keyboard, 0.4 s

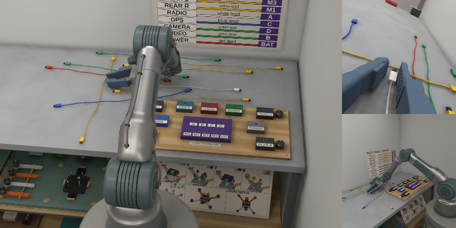R -259 1164 1576, -92 35 16, 13 -10 99, 20. Base. Camera 1964, -2 65 76, 100 3 0

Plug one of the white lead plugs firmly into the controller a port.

> a1 f1 w1 x20
